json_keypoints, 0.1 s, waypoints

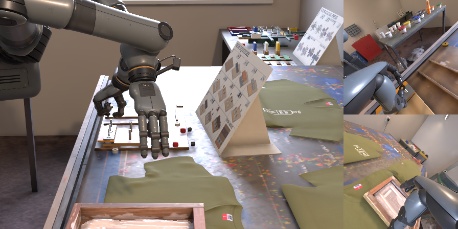R 320 -478 192, 0 1 -100, -17 -99 -1, 96, tips 17 -13 122, 29 106 123, 6 107 125, -18 107 121. L 369 82 67, 12 11 -99, 81 -58 3, 4, tips 17 -31 108, 25 -59 109, 6 -45 65, -14 -43 57. Base. Camera -84 -1615 657, 35 88 -32, 93 -37 0
{"right": {"points": [320.7, -479.4, 311.6, 329.8, -421.2, 192.0, 310.6, -535.6, 191.2], "thumb": [16.9, -12.7, 121.9], "index": [29.1, 106.0, 123.5], "middle": [5.6, 107.0, 124.6], "ring": [-18.0, 106.8, 121.1]}, "left": {"points": [354.3, 68.8, 185.2, 378.7, 75.4, 67.3, 359.0, 89.5, 66.5], "thumb": [17.4, -30.9, 107.6], "index": [25.0, -58.6, 109.2], "middle": [5.6, -44.8, 64.6], "ring": [-13.5, -42.6, 57.5]}, "base": [0.0, 0.0, 0.000]}

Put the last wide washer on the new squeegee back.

{"right": {"points": [320.9, -478.4, 311.5, 329.5, -421.1, 191.5, 311.0, -535.6, 191.6]}, "left": {"points": [351.5, 69.7, 179.8, 374.8, 77.2, 61.8, 358.2, 89.0, 61.1], "thumb": [18.3, -34.8, 106.2], "index": [25.0, -54.9, 107.5], "middle": [5.6, -44.4, 64.9], "ring": [-13.3, -41.8, 57.9]}, "base": [0.0, 0.0, -0.001]}
